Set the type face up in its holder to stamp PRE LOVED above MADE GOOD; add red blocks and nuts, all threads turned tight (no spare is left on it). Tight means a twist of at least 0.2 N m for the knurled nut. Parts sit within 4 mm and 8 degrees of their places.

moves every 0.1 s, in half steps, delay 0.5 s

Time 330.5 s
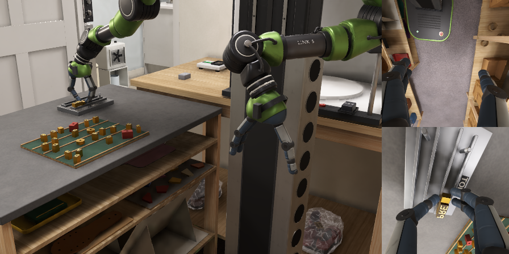C521 R393619645507599490597491479022t500480646i512519647m488519647e459525589 L539597462500600500573500432126t500575645i512426647m488426647e609526491

R550494419504484502500
R567498392504478502500
R577498376504476502500
R584498366504472500500
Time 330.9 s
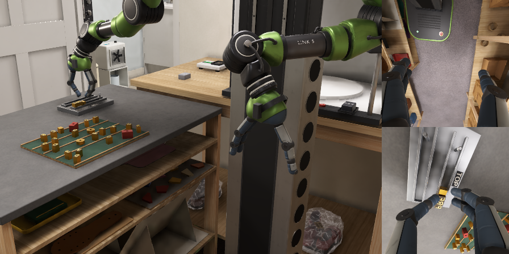C521 R394612643507599490598491480022t500480646i512519646m488519647e463528584 L539597462500600500573500432126t500575645i512426647m488426647e609526491

R586498362504472500500
R588500362504472500500
R586500362504472502500
R584500368504472502500
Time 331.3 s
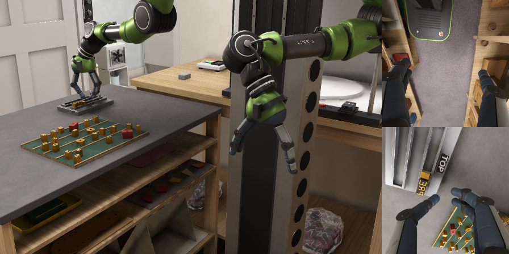C521 R404612627507600493599493491022t500480646i512519646m488519647e476534569 L539597462500600500573500432126t500575645i512426647m488426647e609526491

R579500376504474502500
R567504394502478502500
R554510414502484502500
R536522443500488502500
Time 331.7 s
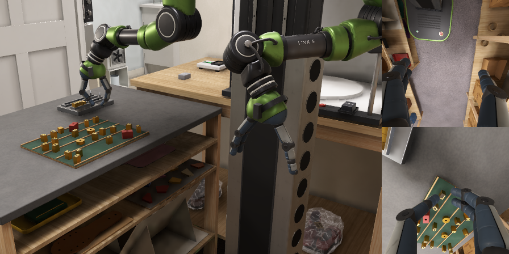C521 R420611601507600498599493509022t500480646i512519646m488519647e495535551 L539597461500600500573500432126t500575645i512426647m488426647e609526491

R521534465
R510534486500496500500
R504526494
R500514500
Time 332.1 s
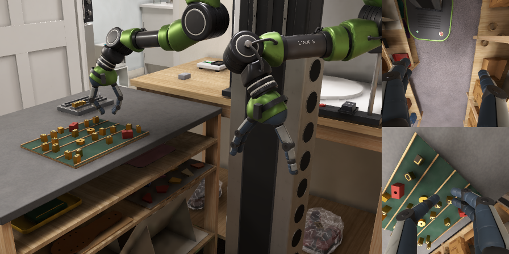C521 R430612585506600501598494521022t500480646i512519646m488519647e511531540 L539597461500600500573500432126t500575645i512426647m488426647e609526491

R500506500
hold
hold
hold
